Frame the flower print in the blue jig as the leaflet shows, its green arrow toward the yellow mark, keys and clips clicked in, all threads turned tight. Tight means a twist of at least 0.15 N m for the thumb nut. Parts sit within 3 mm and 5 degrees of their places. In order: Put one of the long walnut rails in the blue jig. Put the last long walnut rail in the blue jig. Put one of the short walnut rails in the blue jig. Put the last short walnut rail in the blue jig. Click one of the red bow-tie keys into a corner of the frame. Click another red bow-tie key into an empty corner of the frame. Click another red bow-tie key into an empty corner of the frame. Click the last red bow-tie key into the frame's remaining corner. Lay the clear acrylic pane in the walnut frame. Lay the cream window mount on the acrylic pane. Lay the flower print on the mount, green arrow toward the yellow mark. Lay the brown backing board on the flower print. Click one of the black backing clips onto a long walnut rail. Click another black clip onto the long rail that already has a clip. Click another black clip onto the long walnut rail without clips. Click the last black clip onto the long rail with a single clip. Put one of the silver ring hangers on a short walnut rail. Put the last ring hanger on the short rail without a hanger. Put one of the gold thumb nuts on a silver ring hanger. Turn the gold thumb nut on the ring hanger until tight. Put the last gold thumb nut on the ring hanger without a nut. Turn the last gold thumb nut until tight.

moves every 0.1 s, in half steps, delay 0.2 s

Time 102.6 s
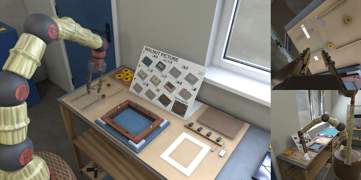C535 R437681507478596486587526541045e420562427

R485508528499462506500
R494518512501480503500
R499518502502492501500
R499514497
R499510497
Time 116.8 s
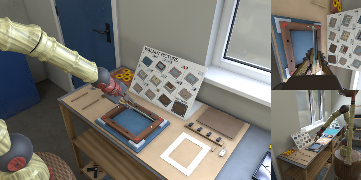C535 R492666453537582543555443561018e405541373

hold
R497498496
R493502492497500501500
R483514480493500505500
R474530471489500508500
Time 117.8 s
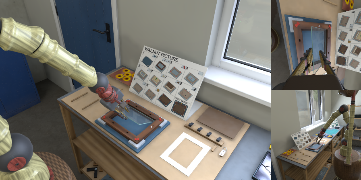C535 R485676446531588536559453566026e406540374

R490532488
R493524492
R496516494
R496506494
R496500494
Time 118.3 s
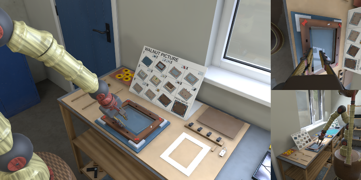C535 R483685443528591532560458568026e411542378

R495496493
R494496490
R494490490
R496484494
R497486496
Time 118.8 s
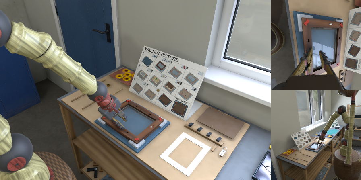C535 R482685442528591532560458568026e410542377

hold
hold
hold
R531484487500522509510
R566470473499546515500
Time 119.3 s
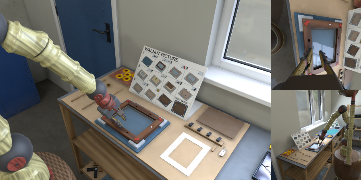C535 R481683441528591532560458568026e409542376

R594476465499562520500
R604492459500572522500
R610498456500576522500
R610496456498578521500
R609496455497578523500
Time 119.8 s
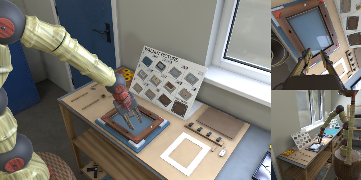C535 R502680434525595519591471530036e419541380

R609496455497578523500
R610496457498576521500
R604498459498574521500
R593498463497568519500
R576502470497556514500
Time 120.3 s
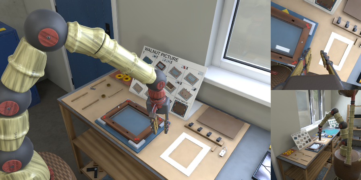C535 R531680423510599504593492463036e442549386

R546512481498536508500
R518522491501516503500
R503522499501504498500
R500514500
R497510501
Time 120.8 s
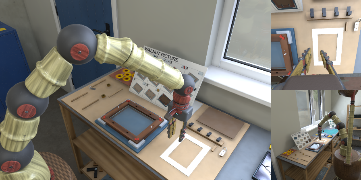C535 R545684417500600501574501433036e460559387

R498506499
hold
hold
hold
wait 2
R495496502
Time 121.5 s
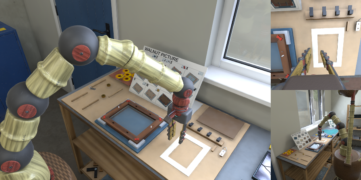C535 R546686417501600501574500433036e461560388

hold
hold
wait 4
R497512501
R497526501497502501500
R496534500
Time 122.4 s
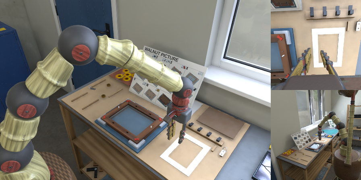C535 R545686418501600501574500433036e461560388

R497532501499500502500
R496524500
R498514499
R497506501
R497502501
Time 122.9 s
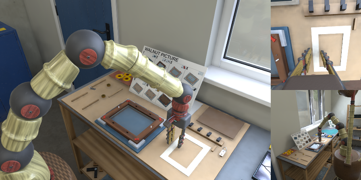C535 R545695418499600500574500432036e465564390

hold
R496498498501500498484
hold
R498498499
hold
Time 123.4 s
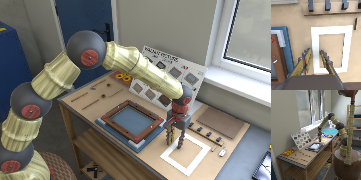C535 R545696418500600500574500432036e465564390

hold
hold
hold
hold
R498498499500500500492
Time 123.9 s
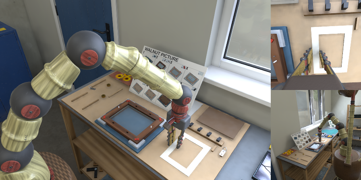C535 R545696418500600500574500432025e465564390

hold
hold
hold
hold
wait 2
R496458500
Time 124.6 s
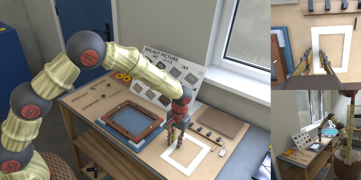C535 R545696418500600500574500432025e465564390

R493420501500498500500
R478404509500486500500
R455424517499470502500
R428456531499448502500
R406482539498432504500
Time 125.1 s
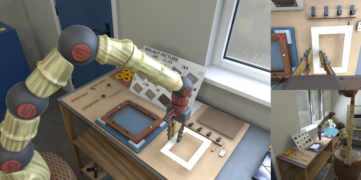C535 R543684418500600500576500436025e459558388

R395496543498426504500
R394496544500424504500
R392496544500422504500
R392496544500422504500
R394496544500424504500
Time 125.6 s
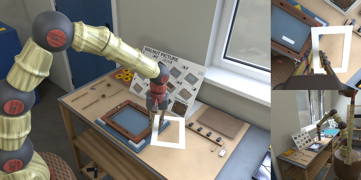C535 R520679429498600498600502490025e443550390

R397498544500426504500
R406498539500432504500
R418498532500442504500
R441502524501458503500
R463506515501472503500
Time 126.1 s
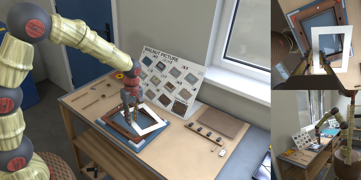C535 R492679440497600496583505556025e429545392

R484510505501486503500
R496512500
R501510498
R501506498e512500508
hold
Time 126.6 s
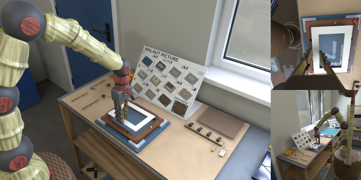C535 R483681444497600495567506574025e426545393

hold
hold
hold
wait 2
R501498498
R502498496
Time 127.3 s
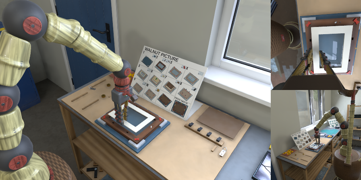C535 R483682444497600495567506574025e427544394

hold
hold
hold
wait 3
R498504499503500504500
R499512502505500507500
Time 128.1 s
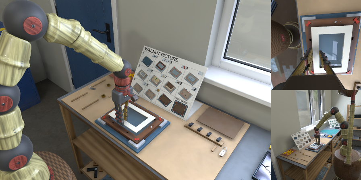C535 R484683444497600495567506574025e427544394

R499514502504500506500
R500510500
R502506496499500502500
R505502496
R504502497498500499500
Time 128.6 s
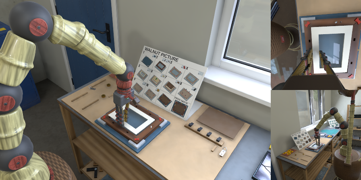C535 R483686444493600497567507574025e430546395

R501502498497500496500
R499504502
R499504502499500497500
hold
R500500500500500500511
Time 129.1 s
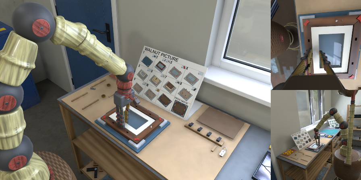C535 R484688445494600495567508574025e431547396

hold
hold
hold
hold
hold
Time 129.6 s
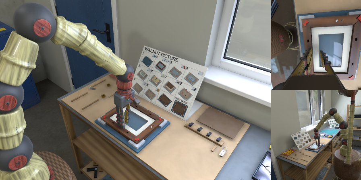C535 R484688445494600495567508574032e431547397

hold
hold
R501480498
R500464504501500498494
R493456535504500497500
R487460570505500494500
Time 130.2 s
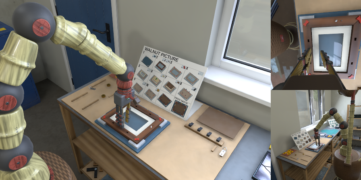C535 R485686445494600495567508574036e431547397

R486476601508500493500
R483492617511500492500
R483498621511500492500
R483496621512500490500
R481496621514500491500
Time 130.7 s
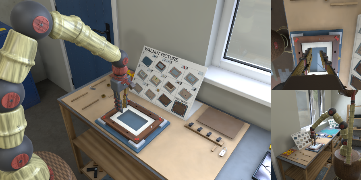C535 R481680468500600500567499574030e427547402

R481496621514500491500
R484496620514500491500
R485496621514498491500
R484498620514498491500
R483498621512500490500
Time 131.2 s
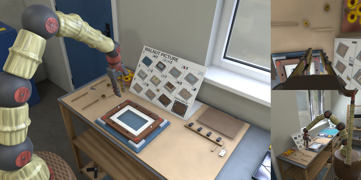C535 R476680501509599510567487573030e426553416

R483496621512500490500
R484494622514500491500
R484496620514500491500
R485496616514500491500
R488500602511500492500
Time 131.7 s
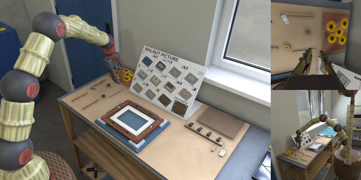C535 R472680535517597519565475572030e424563433

R490506580510500494500
R496518547507500495500
R500526518
R502526501
R502518496
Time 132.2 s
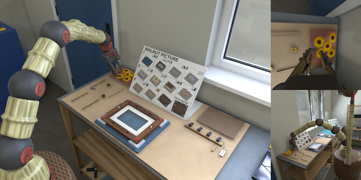C535 R469683557522594525563467570030e423574446

R502510496
R500506496
hold
hold
hold
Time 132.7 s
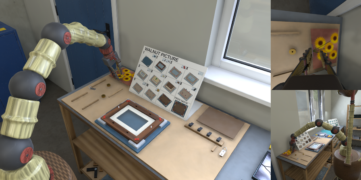C535 R469688557523594525563466570030e423577448

R501496498
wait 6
R500496496
hold
hold
hold
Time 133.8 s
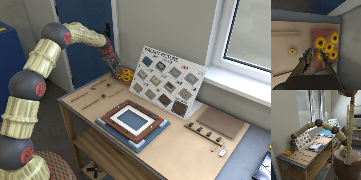C535 R469688557523594525563466570030e423577448

R502510496
R505524496
R504528497
R503518499
R502508501503500499500
R506502505504500497500
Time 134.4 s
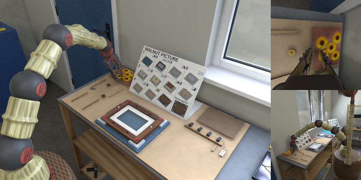C535 R469692556522594525563466570030e424579449

R521498520504500497500
R534498535504500497500
R542498542
R536498539504500497500
R526492524512500490500
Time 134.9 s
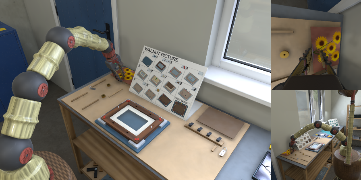C535 R474694561524593527563463569030e426583452

R512492506521500481500
R502488496526500475500
R496492495526500475500
R496494498525500477500
R498498499523500481500
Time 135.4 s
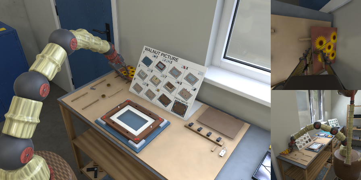C535 R480694567535586538558448563030e425584452

R500496500520498483500
R504496502517500484500e489526495
R504496502512500490500
R500498500505500496470
hold
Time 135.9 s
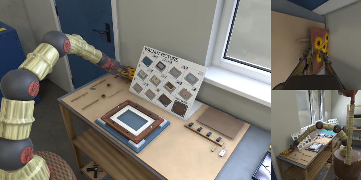C535 R480693567548569554546428551030e421585447

hold
hold
hold
hold
hold
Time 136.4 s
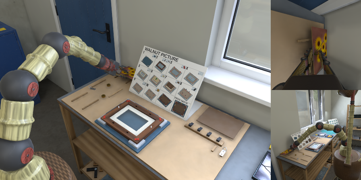C535 R480694568549567555545426550019e420586447

hold
hold
hold
hold
hold
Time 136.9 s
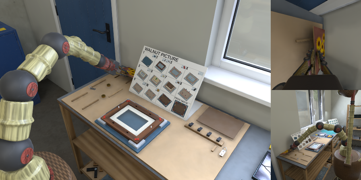C535 R480692568550566556544425549009e420586446

hold
hold
R497494492
R497470492
R497424492
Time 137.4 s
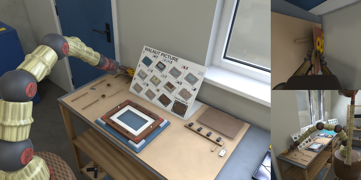C535 R480692568551565557544424548008e420587446

R497384489
R499358488
R498354490
R491362486499500502500
R478382473
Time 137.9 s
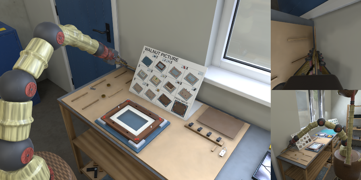C535 R480670568550566556544425549002e418572440

R451420443
R425458414
R410484395
R410494391499506502500
R438498394497524510500
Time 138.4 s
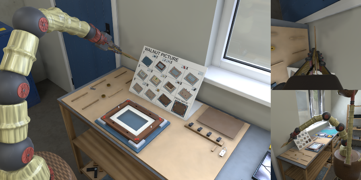C535 R470645557549567556545425549002e411555424

R472500400497544519500
R507500407497564528500
R527500408498580530500
R536496408499588533500
R536496408499588533500
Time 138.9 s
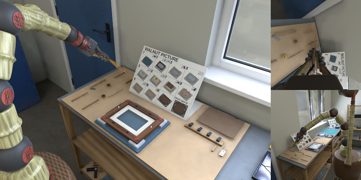C535 R457644530555573540565432534002e403547409

R537494406496588534500
R537494406497588532500
R536496408500588531500
R536496408502588530500
R538494409512588524500
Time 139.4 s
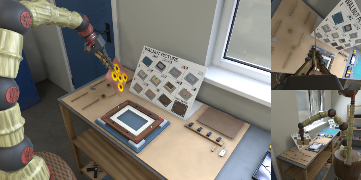C535 R466644506544590496585457471002e409548412

R537494411521588515500
R537492411528588507500
R537492411530588502500
R536494413531586500500
R537494415533586501500
